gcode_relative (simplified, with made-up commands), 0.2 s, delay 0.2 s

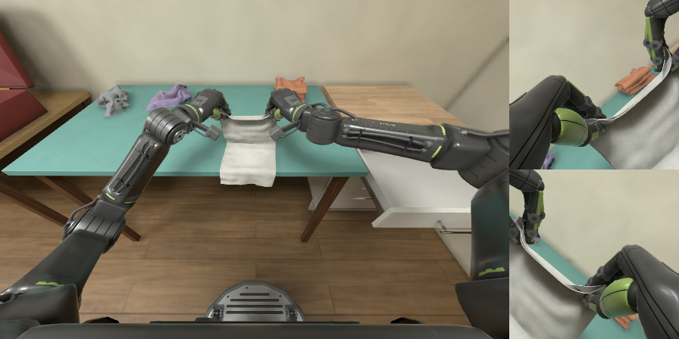R 607 -49 961, 62 28 -73, 66 31 68, 0, tips 16 38 125, 21 50 126, 4 49 126, -13 47 121, -28 90 109. L 608 95 959, 62 -28 -73, -67 30 -68, 0, tips 15 -38 125, 23 -51 126, 4 -50 127, -12 -47 122, -28 -90 109. Base. Head 0 48. Camera 101 0 1249, 67 0 -74, 0 -100 0

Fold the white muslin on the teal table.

T1 G91 G1 X-12.5 Y-0.5 Z-4.6 A0.7 B-1.3 C0.0 S0.0
T2 G91 G1 X-12.5 Y0.0 Z-4.0 A-0.2 B-1.3 C0.0 S0.3
